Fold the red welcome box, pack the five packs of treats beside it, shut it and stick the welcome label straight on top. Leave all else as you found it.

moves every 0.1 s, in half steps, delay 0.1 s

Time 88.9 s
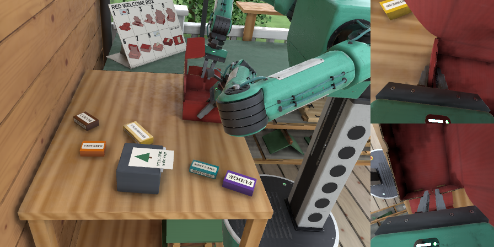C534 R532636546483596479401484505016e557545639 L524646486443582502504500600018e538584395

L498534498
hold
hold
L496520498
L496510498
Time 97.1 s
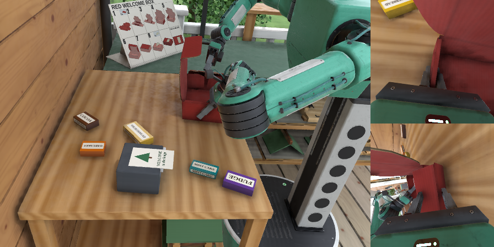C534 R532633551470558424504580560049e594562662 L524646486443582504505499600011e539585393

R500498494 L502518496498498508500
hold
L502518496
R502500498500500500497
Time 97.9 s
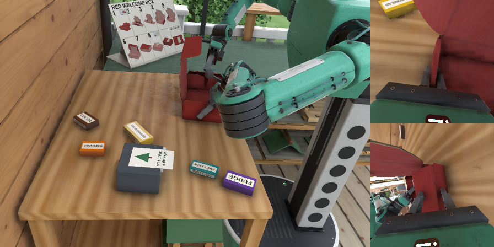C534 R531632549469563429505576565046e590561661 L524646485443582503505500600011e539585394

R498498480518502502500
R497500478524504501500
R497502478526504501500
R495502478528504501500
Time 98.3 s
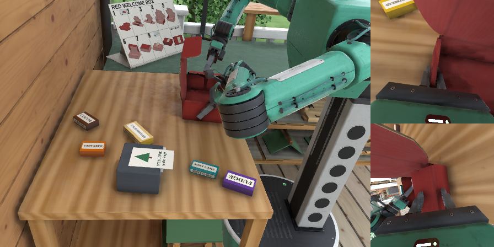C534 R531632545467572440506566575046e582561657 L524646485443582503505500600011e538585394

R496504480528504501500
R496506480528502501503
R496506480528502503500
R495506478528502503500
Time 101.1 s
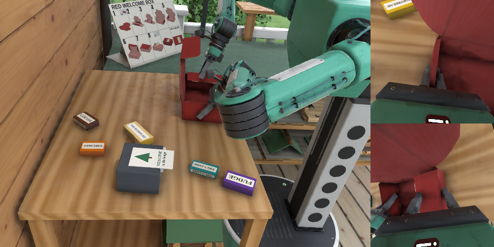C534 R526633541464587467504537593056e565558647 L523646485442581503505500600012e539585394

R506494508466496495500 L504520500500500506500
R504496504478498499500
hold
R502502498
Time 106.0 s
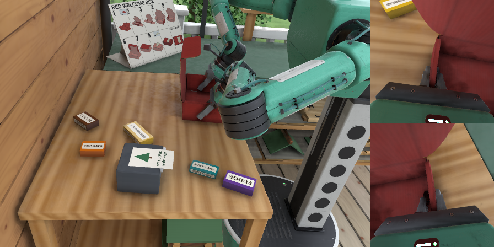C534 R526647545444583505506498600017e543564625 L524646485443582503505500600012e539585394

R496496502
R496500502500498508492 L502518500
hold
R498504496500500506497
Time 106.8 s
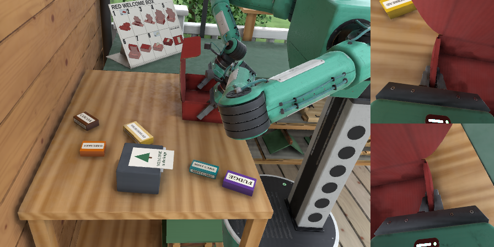C534 R526646546443582504506499600009e543563626 L524646485443582503505500600012e539585394

R498540496
R498538496500500506505
hold
hold
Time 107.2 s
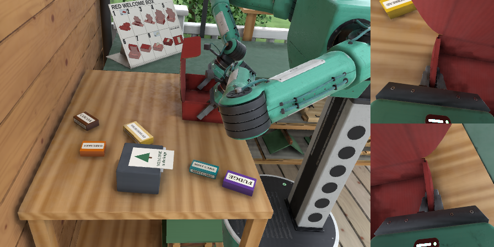C534 R526647546445583505506498600010e543564626 L524646485443582503505500600012e539585394

hold
hold
R496534496500500510509
hold
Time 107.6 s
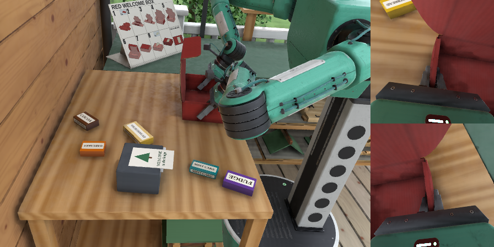C534 R526648546445584504505499600010e543564626 L524646485443582503505500600012e539585394

R494534498500500512509
R494534498500500512515
R494532498502500512500
R494532498504502512497
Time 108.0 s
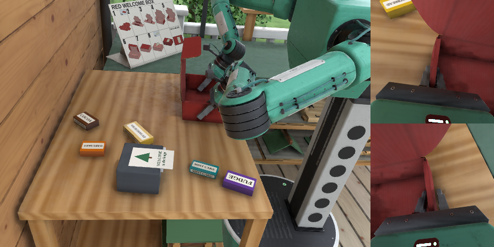C534 R526648546446584502505500600025e544563627 L524646485443582503505500600012e539585394

R494532500504502514500
R494532500504502514497
hold
R494530500506504514497
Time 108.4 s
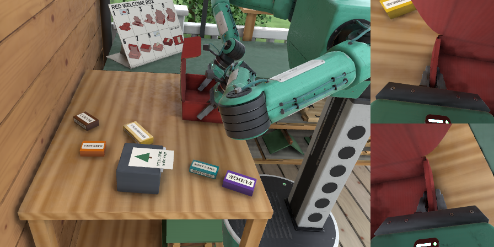C534 R526648545447584501504501600019e544563627 L524646485443582503505500600012e539585394

hold
R492530500504504514497
hold
hold
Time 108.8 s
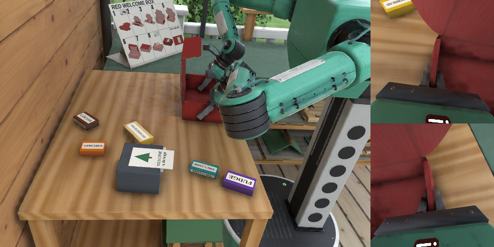C534 R526648545447585502504500600014e544563627 L524646485443582503505500600012e539585394

hold
hold
hold
R492528500504504516503 L502528502500502508514
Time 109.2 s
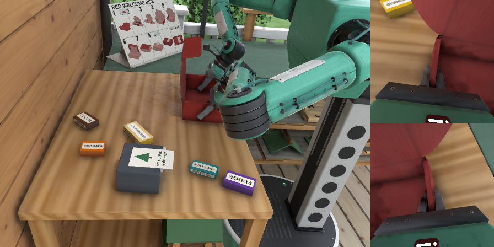C534 R527648545447585502504500600014e544563627 L524646485443582503505500600012e539585394

R492524498504504516510e483526476 L500534504500502508512
R494518498e484518480 L502526502
R494510498504504514508 L500516502498498508508
R494498498504504512500 L500504500
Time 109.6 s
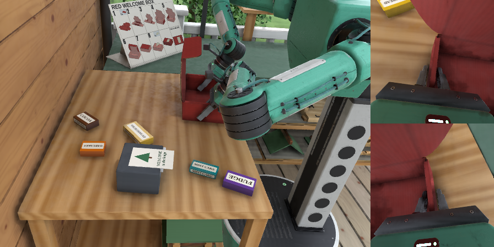C534 R526647545445584502504500600032e544563627 L524646485444583504506499600025e539585393

R496488498 L500492500498498512509
R496480498 L500484500e492492510
R500476498 L502478500
R500482500 L502484500
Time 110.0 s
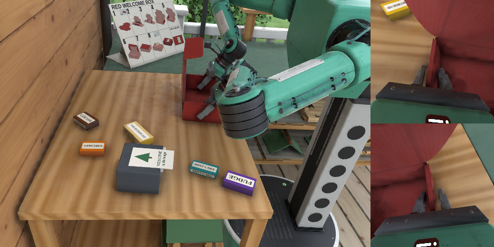C534 R526643545442581504505499600032e543562626 L524643485441580503505500600035e538583394

R500494500502500502503 L502496500500500502497
L502502500498500502496
R502504500
L502502500500500500503
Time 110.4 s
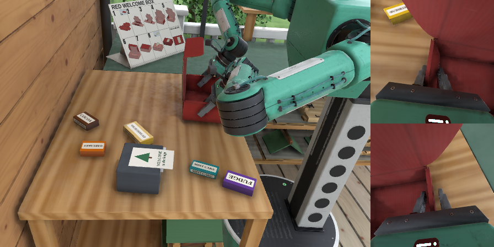C534 R525642545442581504505498600032e543561626 L524642486440580503505501600031e538583395

R502504500500500502503
R502504500
R502504500500500500500
hold
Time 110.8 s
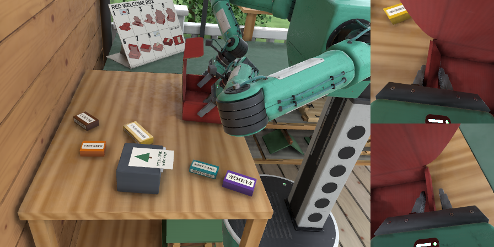C534 R525642545441581504505498600035e543562626 L524642486440580503505500600034e538583394

L502504500
hold
hold
hold
L492508498500498488490
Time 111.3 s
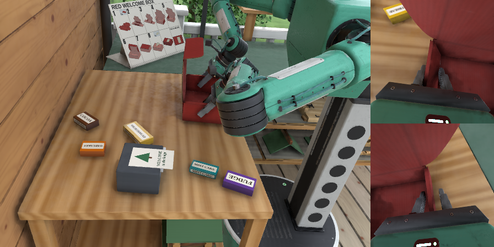C534 R525642545441581504505498600035e543562626 L524642486440580503505500600034e538583394

L486514496498496480490
L488512494500496494490
L496506494500498512490
L502510494500500514497
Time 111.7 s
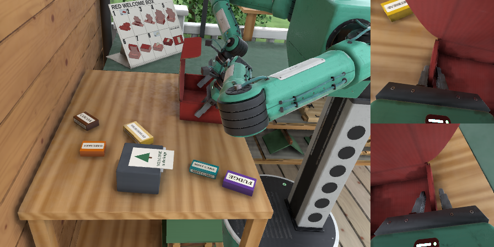C534 R525643545441581504505498600035e543562626 L522644485443582502503500600015e539583393

L502518496
L502524498e500504502
L502526498e500506502
L502532498
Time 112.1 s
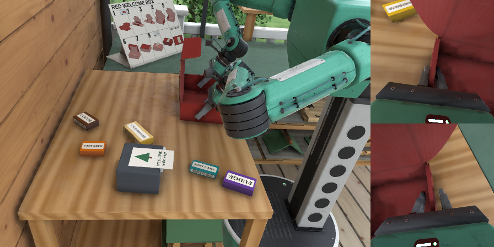C534 R526642545441581504505498600035e543561626 L522646484441581502503500600017e539584393

L500536498
L500534496
hold
hold
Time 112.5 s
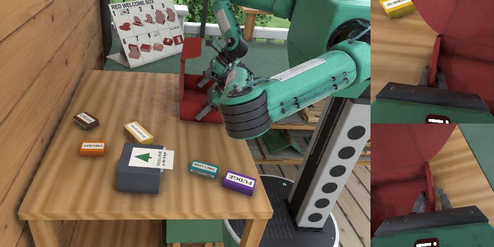C534 R526643545441581504505498600035e543562626 L522647485444583502503499600017e539584393

hold
L496520496
L496510496
L496504496
L496500496498500512491
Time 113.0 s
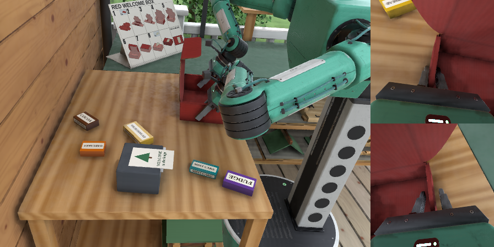C534 R525643545441581504505498600035e543562626 L522646484444583502503500600017e539584393

L498500496
L498504494
hold
L498510496
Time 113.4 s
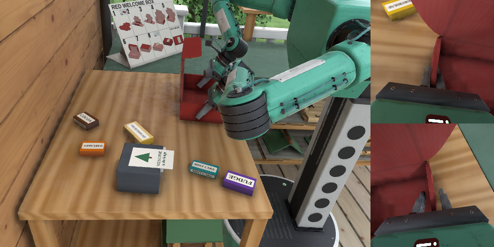C534 R525643545441581504505498600035e543562626 L522646484442582502504500600009e539584393

L500518498500500504497
L500528498500500504506
L500536496e504516502
L500544496e504518502
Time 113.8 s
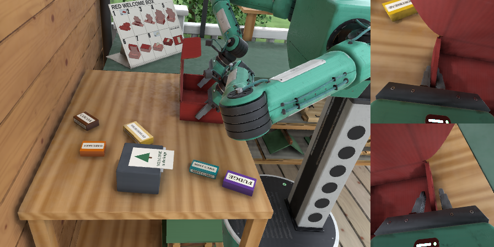C534 R526642545441581504505498600035e543562626 L522646484442582502503500600010e539585392

L498540496
hold
hold
hold
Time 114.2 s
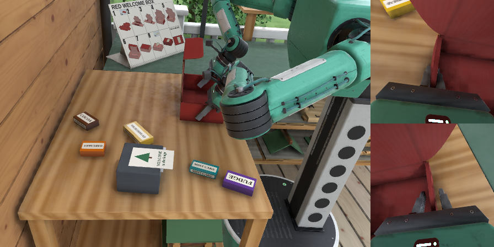C534 R526643545441581504505498600035e543562626 L522647484445583502504500600010e539584393

hold
hold
L496538496500500512509
hold
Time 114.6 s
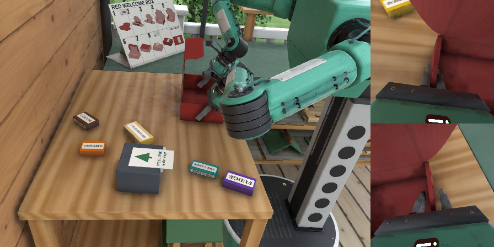C534 R526643545441581504505498600035e543562626 L522647484445583502503500600010e539584392

hold
L494536496498500512514
hold
L494536496500500514497
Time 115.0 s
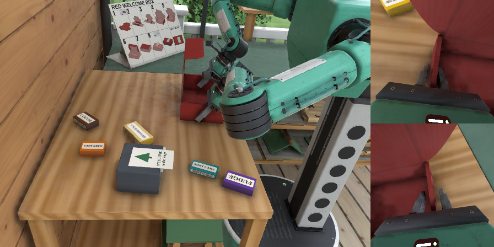C534 R526643545441581504505498600035e543562626 L523647484446584502504500600024e539584393

hold
hold
L494536496498500514497
hold
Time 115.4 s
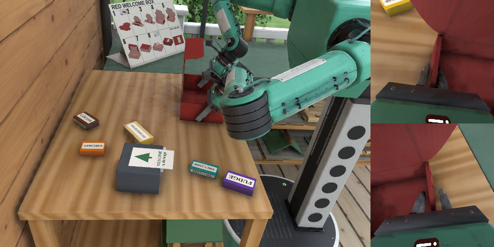C534 R526643545441581504505498600035e543562626 L523647484446584503504499600018e539584392

L494534496498500514497
hold
L494534496498498514497
hold
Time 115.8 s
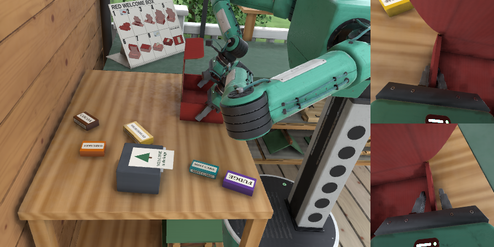C534 R526643545441581504505498600035e543562626 L523647484446584503504499600012e539584392

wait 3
L494532496498498514504
L494528498498498514512
L494520498
L494512498498498514508
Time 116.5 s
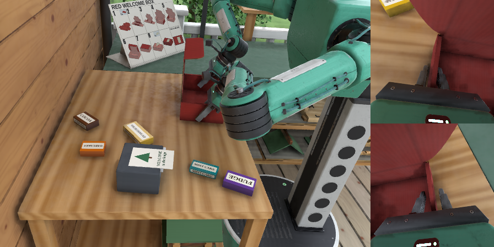C534 R526643545441581504505498600035e543562626 L523647484446584503504499600024e539584392

L494502498
L496492498
L498482500e494490504
L500476500
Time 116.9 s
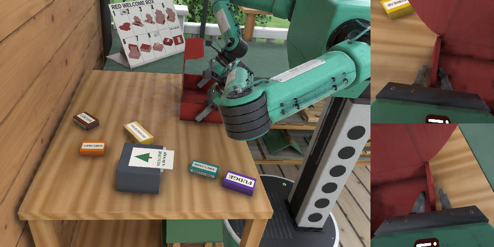C534 R525643545441581504505498600035e543562626 L522646484443582502503500600032e539584393

L502482500
L500494500500500502503
hold
hold
